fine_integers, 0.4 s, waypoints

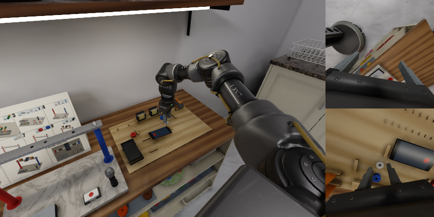R 600 -467 45, 0 1 -100, -40 92 0, 38. L 354 411 235, 0 0 -100, 89 46 0, 110. Base. Head -38 38. Camera 118 -53 620, 61 -49 -62, -62 -78 0
59970,-46691,4537,-6463,30715,76,3784,35430,41112,23517,-16396,-26794,2,11000,0,0,0,-6700,6688

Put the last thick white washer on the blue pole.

60131,-46621,2151,-6423,30799,-50,3784,35416,41121,23469,-16391,-26785,13,11000,1,0,-1,-6703,6688
